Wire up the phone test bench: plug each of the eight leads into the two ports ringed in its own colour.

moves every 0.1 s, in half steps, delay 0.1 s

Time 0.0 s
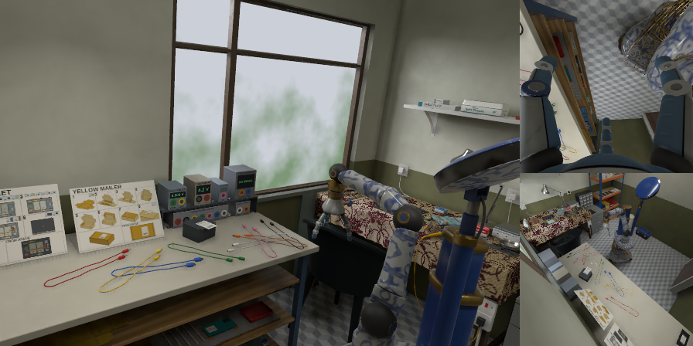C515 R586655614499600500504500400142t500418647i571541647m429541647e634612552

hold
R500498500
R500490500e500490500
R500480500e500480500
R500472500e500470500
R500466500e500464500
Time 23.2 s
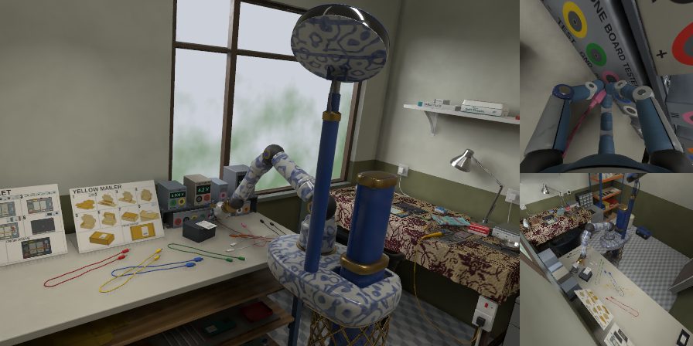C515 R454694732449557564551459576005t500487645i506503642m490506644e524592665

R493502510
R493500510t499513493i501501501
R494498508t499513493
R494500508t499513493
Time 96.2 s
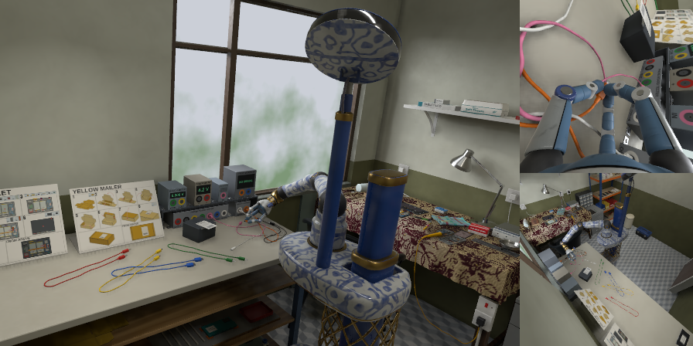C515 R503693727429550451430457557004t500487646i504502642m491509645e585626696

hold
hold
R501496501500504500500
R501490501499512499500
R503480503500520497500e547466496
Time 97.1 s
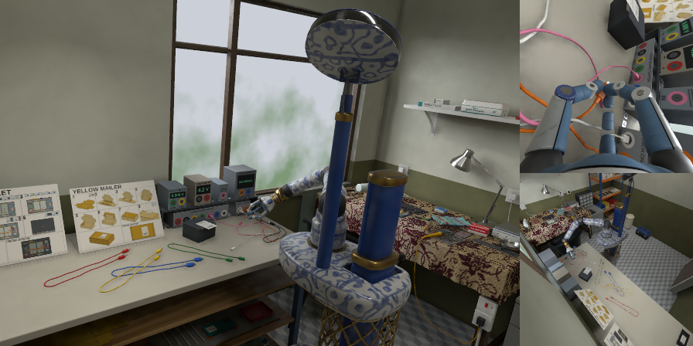C515 R504687729420551468445458572004t500487646i503502642m491509645e596617695

R508468506497536497500t500512494i494497496m513488491
R506466508499536499500i493497496m514488491
R503466511499536499500t500513493m515487490
R500466517497534497500
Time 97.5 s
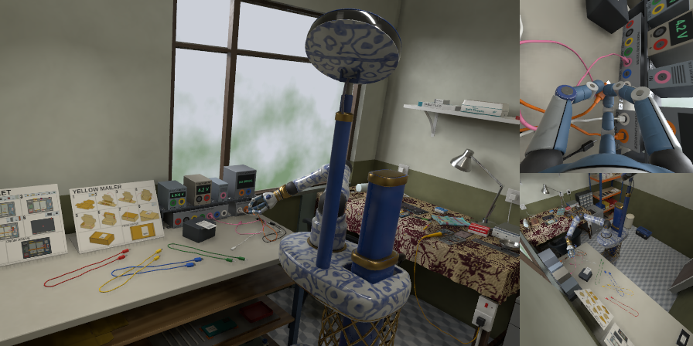C515 R505680731415552490465460585003t500488646i503501641m491509646e606606691

R497462523497534497500
R496462524497536497500
R494462525499536499500
R493460527499534499500
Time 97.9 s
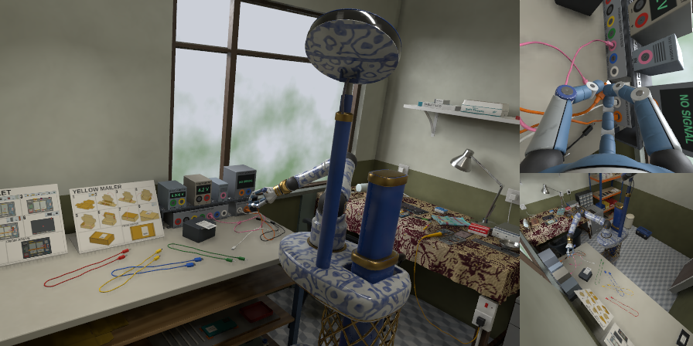C515 R504672737416553511488462592003t500488646i502501641m491509646e610598687

R493460527499536499500
R494462525496536499500
R493462527496536499500
R492462525499534499500
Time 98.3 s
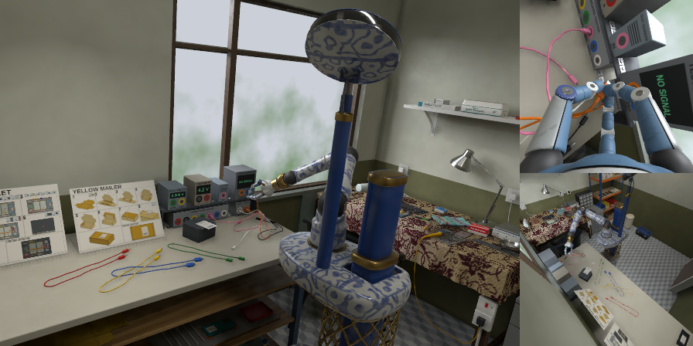C515 R503664743422554531512465593003t500488646i502501641m491509646e610590684

R493462527499536499500
R493460527497536500500
R492464528497534500500
R490480527499532499500
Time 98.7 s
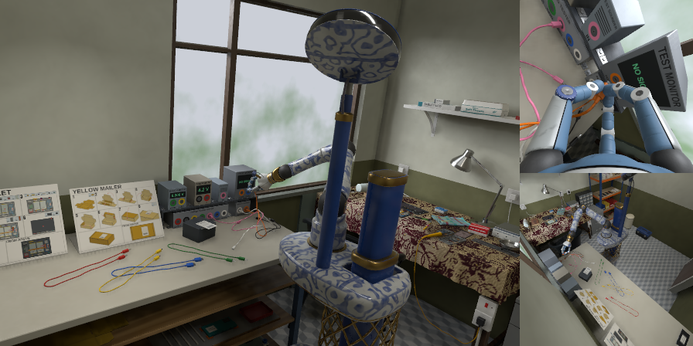C515 R501656749433555549536466587003t500488646i502501641m491509646e605583682

R490500527499528499500
R489522525500518500500
R489540523500512500500i495497497m516486489
R490546518500508500500
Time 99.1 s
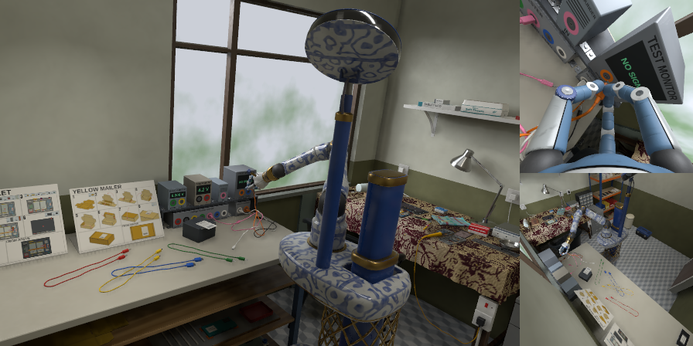C515 R500656755442556559550467580003t500488646i502501641m491509646e598582683

R490546516500506500500
R492540514500506500500
R492532511e494536517
R494516506500502500500e499522510
